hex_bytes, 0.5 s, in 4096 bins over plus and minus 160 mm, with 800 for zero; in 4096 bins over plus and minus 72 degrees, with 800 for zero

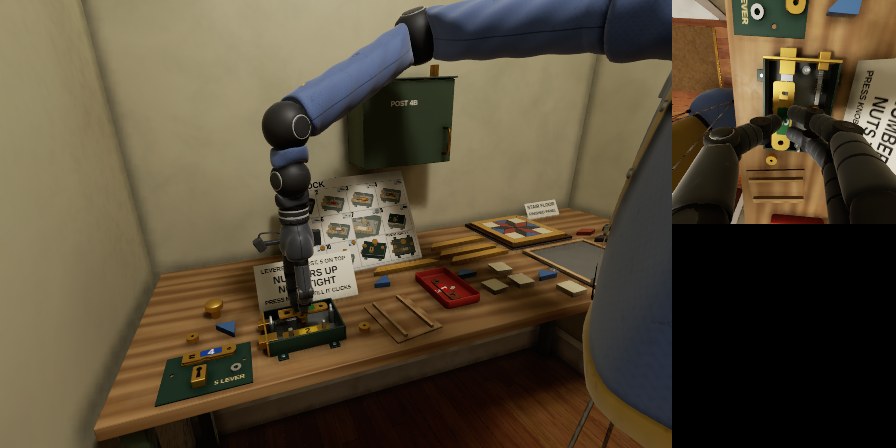R -92 390 616, 1 100 -5, -28 5 96, 6, tips 0 -15 177, 15 14 178, -15 14 178. Base. Camera 484, -2 34 94, 100 5 0

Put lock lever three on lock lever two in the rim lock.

7EE80F90F800800800FFE8008008008008008008008008007FF7FF7FF
